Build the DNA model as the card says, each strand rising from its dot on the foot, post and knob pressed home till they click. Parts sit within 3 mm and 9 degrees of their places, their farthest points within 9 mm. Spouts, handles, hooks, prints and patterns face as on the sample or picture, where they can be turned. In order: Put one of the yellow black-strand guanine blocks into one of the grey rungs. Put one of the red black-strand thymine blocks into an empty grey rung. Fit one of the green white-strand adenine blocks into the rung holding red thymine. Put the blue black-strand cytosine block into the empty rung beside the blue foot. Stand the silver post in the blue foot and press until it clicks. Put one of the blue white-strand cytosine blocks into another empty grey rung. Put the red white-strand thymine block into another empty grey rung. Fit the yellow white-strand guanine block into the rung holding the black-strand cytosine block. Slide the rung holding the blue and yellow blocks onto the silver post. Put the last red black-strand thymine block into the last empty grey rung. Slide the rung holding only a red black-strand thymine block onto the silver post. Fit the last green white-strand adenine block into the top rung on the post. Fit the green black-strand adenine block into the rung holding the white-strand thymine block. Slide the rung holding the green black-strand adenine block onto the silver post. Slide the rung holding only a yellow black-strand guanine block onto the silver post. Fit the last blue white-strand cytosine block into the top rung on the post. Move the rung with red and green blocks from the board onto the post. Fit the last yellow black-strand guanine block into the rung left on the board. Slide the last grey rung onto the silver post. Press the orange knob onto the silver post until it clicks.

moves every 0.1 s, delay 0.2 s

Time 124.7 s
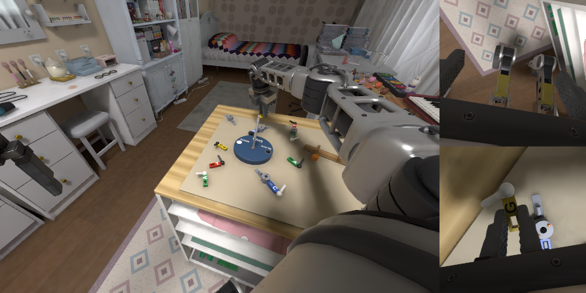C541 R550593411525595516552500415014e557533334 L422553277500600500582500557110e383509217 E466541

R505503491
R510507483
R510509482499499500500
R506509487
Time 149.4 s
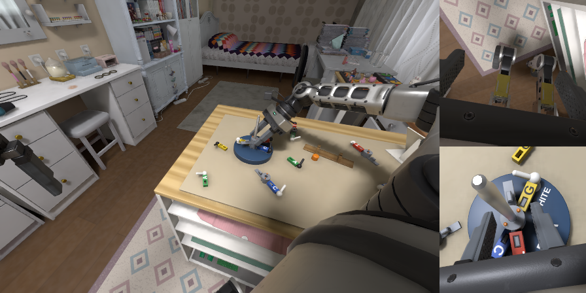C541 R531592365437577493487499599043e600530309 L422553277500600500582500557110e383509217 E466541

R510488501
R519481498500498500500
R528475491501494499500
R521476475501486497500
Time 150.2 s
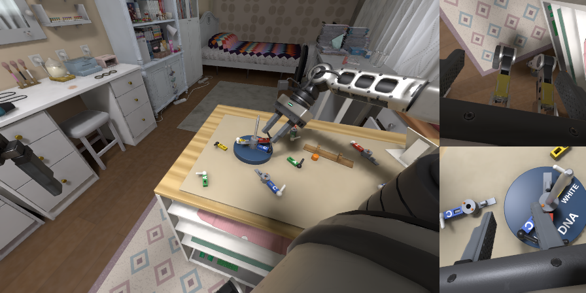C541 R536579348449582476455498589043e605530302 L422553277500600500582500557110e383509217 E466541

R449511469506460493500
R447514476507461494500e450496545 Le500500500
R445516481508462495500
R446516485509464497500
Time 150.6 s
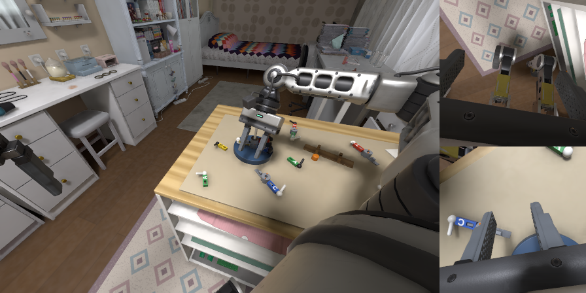C541 R515584333479590461412500547043e589529319 L422553277500600500582500557110e383509217 E466541

R448516487508466498500
R457513489507472499500
R469509492505480500500
R482505496503488501500
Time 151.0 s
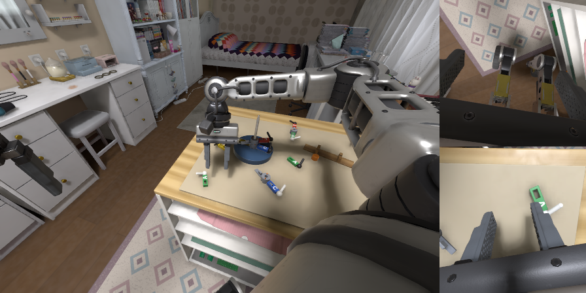C541 R493591328501595468400501498043e563529332 L422553277500600500582500557110e383509217 E466541

R493502499
hold
R500500500
hold
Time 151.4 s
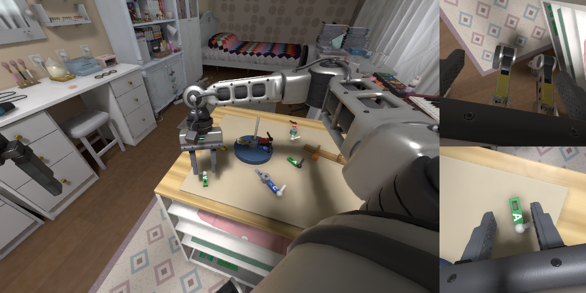C541 R488592327504595471401500487043e557529334 L422553277500600500582500557110e383509217 E466541

R500505500500500500490e499498501
R499512499
R499518499501501501500
R500522500
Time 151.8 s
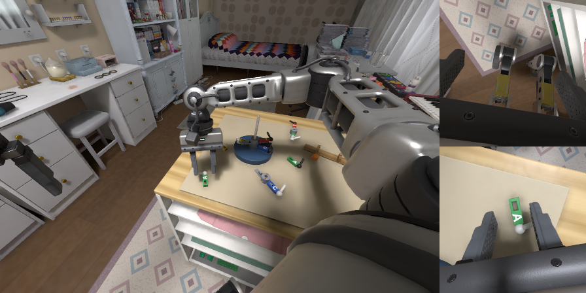C541 R488595326504595471401500487033e556530334 L422553277500600500582500557110e383509217 E466541

R500521500
R500517500
R500510500
R500504500
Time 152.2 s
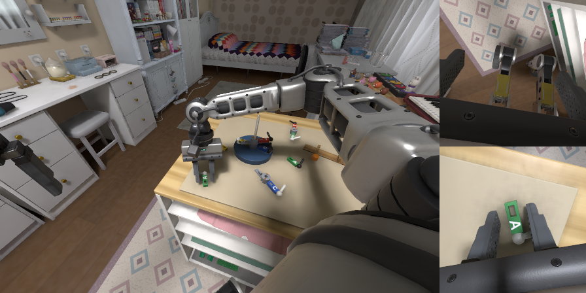C541 R488603326503596471401500488033e556533334 L422553277500600500582500557110e383509217 E466541

hold
hold
R500500500500500500477
hold
hold
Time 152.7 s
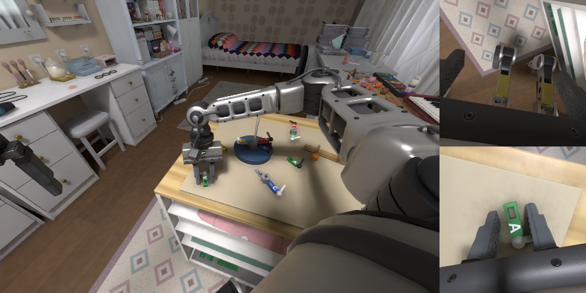C541 R488604326503596471401500488033e556534334 L422553277500600500582500557110e383509217 E466541

hold
R500498500
R500490500500500500495
R500481501500502500500
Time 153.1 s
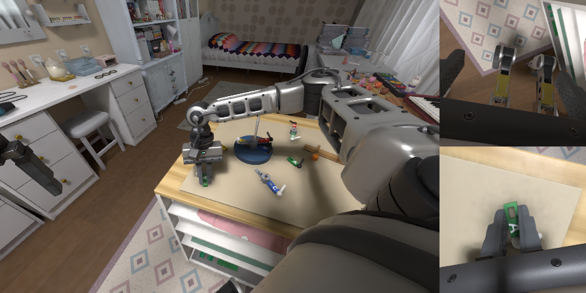C541 R488604326503596471401500488014e556534334 L422553277500600500582500557110e383509217 E466541

R502474503500511500500
R504472505499521499500
R505481507499530500500
R506492509500536500500e523494494
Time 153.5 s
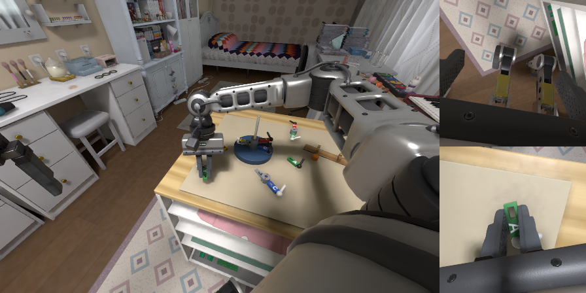C541 R489594328499596471400500505014e560530333 L422553277500600500582500557110e383509217 E466541

R506497511500538500500
R506497511500539500500
R507498511500539500500
R508497512500538500500
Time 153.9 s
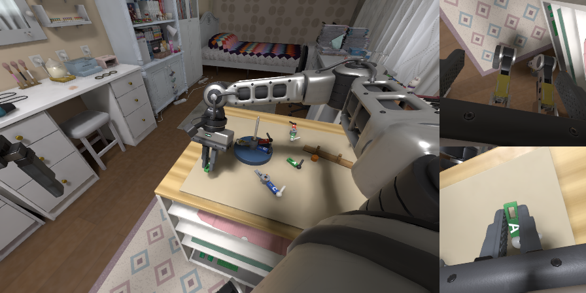C541 R491592332483596476419500558014e570529330 L422554277500600500582500557110e383509217 E466541

R508497512500538500500
R508497512500539499500
R508497512500539499500
R508497512500539500500
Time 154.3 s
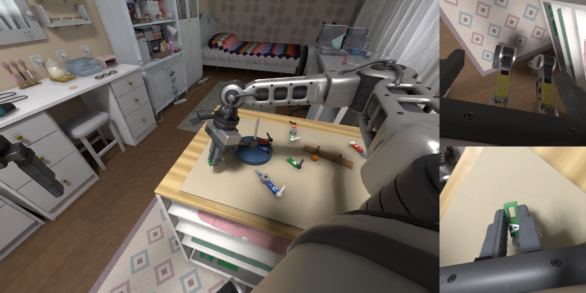C541 R495591337473596490465500594014e579529326 L422554277500600500582500557110e383509217 E466541

R509497512500539500500e511496493 Le501500500
R509497512500539500500
R510497512500539500500
R511497512500539499500
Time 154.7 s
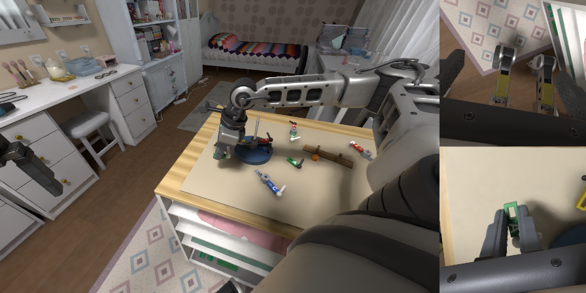C541 R499589343472596507523500597014e584527323 L422553277500600500582500557110e383508217 E466541

R511498512500539499500
R511498511500539500500
R512498511500539500500
R512497511500539500500e494494503
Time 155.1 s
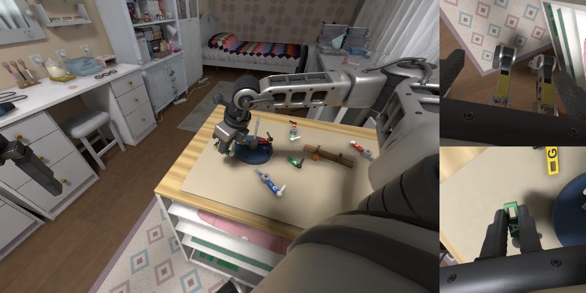C541 R504588348481596521574500568014e585527323 L422553277500600500582500557110e383508217 E466541

R511497511500539500500e492495505
R512497510500539500500e491497505
R513498509500539499500
R512497509501539499500
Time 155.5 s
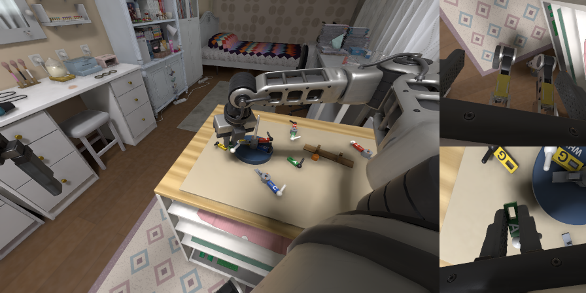C541 R509586352496596528599500515014e582526324 L422553277500600500582500557110e383508217 E466541

R511497509501539500500
R512497508500539500500
R512497508500539500500
R512497508500539500500
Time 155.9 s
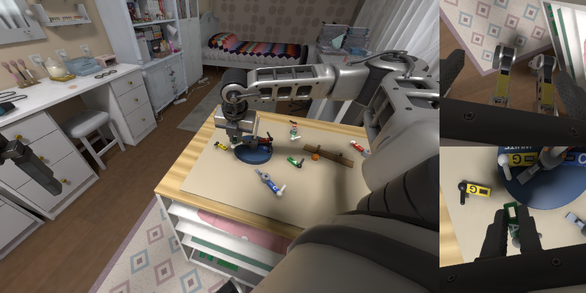C541 R514585356513596526590499457014e577525327 L422553277500600500582500557110e383508217 E466541

R512498507500539500500e491498504
R511497507501538500500e490495504
R509497506501536500500e493499503
R508498505500533500500e493502503
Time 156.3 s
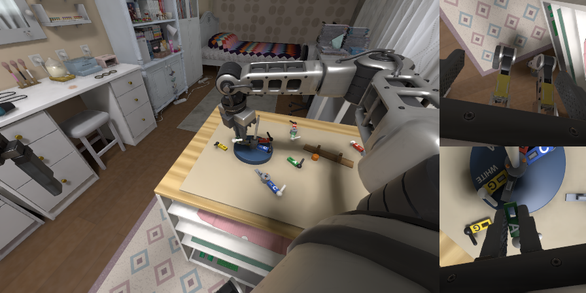C541 R519584360526595515551500414014e573525329 L422553277500600500582500557110e383508217 E466541

R506498504500525500500e495500502
R504499503500516500500
R503499501500508500500
R501500500
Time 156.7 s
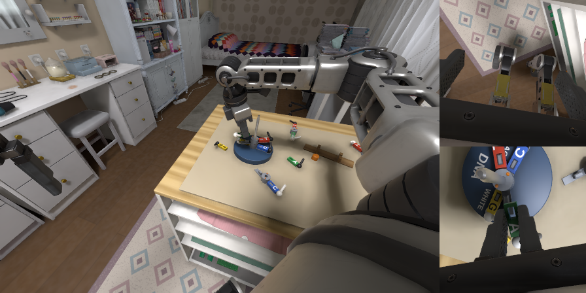C541 R522582362529595504514500401014e571524329 L422553277500600500582500557110e383508217 E466541

hold
hold
R503506504
R506511508
R505513507
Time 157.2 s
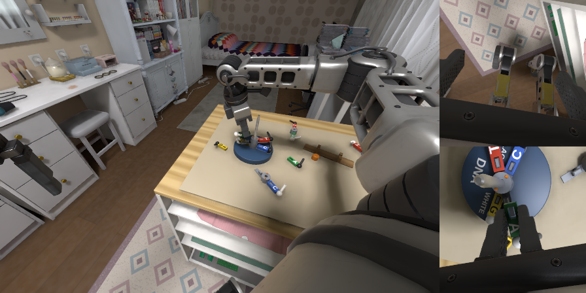C541 R522583362529596503512500401014e571525329 L422553277500600500582500557110e383508217 E466541

R502513503501500500500
R501512501
R501511500
R500510500
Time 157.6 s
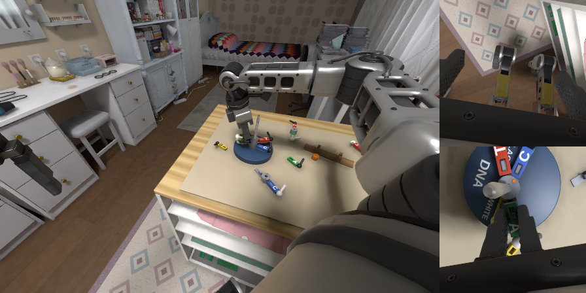C541 R524589364530595504512500401014e572527329 L422553277500600500582500557110e383508217 E466541

R500509500
R500506500
hold
hold
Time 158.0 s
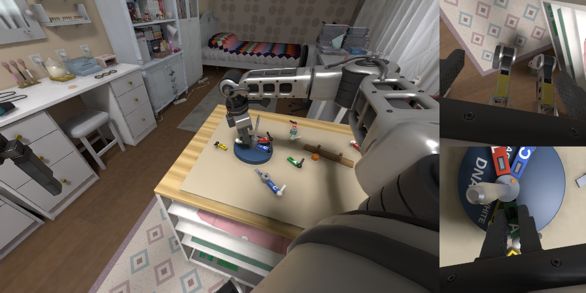C541 R524593364530595504512500401014e571528329 L422553277500600500582500557110e383508217 E466541

R500500500500500500519
hold
R500499500
hold
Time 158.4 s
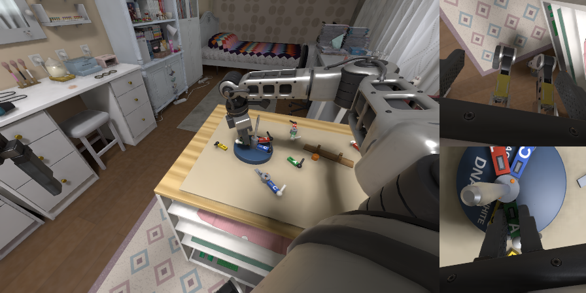C541 R524593364530595504512500401033e571528330 L422553277500600500582500557110e383508217 E466541

R500498500
R500491500
R500484498500498500500
R504483484499488502500
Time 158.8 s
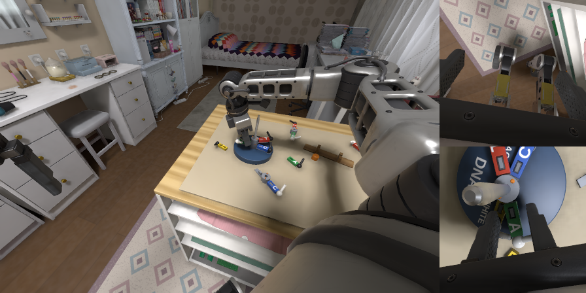C541 R524592364530595504512500401033e571528329 L422553277500600500582500557110e383508217 E466541

R509487470499477504500
R513494467498469505500
R517502471497465505500
R521505479496464504500
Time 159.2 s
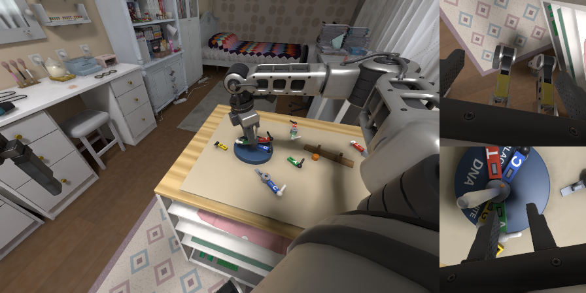C541 R527586355524597510535501406033e583527324 L422553277500600500582500557110e383508217 E466541

R525505486496463504500
R527506493495463504500
R529506498495463503500
R530505501495462502500
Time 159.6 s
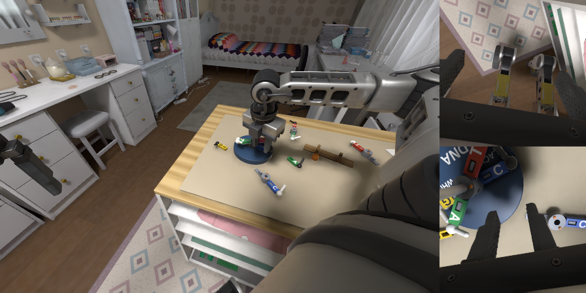C541 R537587347511598514580500439033e599529310 L422553277500600500582500557110e383508217 E466541

R531505503494462501500
R532505504494463501500
R532505504495463500500
R530504503495465499500e507504486
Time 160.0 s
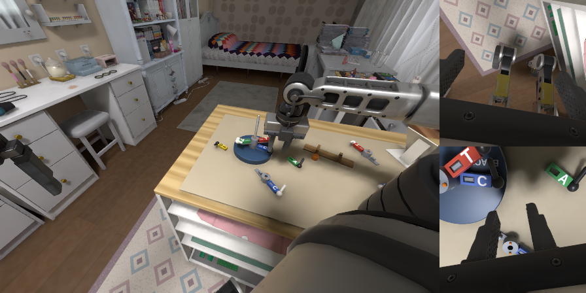C541 R550590348501600509600500492033e608530298 L422553277500600500582500557110e383508217 E466541

R527504503495469498500e504504491
R521503502497476499500e502502494
R514502501498484499500e502500496
R507501501499492499500
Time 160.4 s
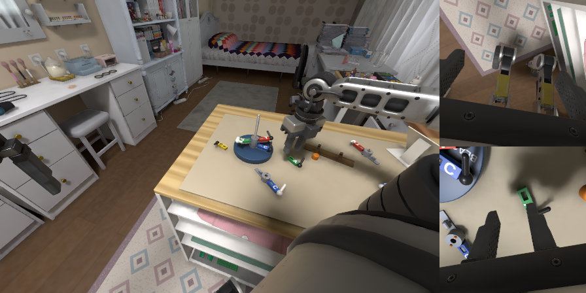C541 R563591349499600501592500540033e610531293 L422553277500600500582500557110e383508217 E466541

hold
hold
hold
R499509499
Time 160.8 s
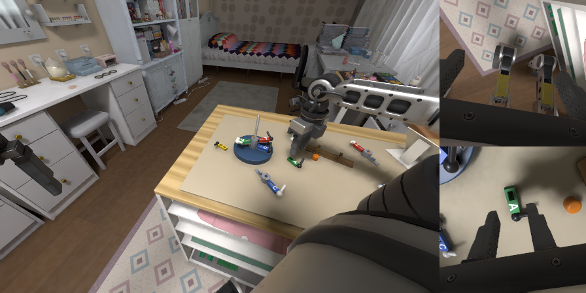C541 R565592349500600500587500549033e610531293 L422553277500600500582500557110e383508217 E466541

R499519499
R500523499
R500522500
R500518500
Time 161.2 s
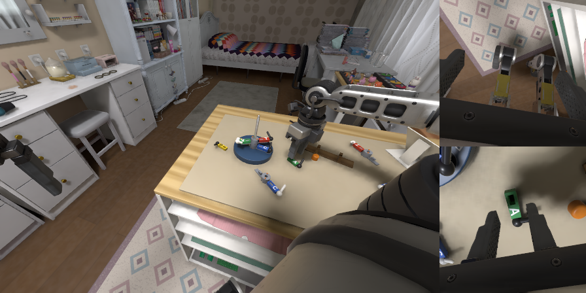C541 R565599349500600500587500549033e610531294 L422553277500600500582500557110e383508217 E466541

R500513500
R500507500
hold
hold
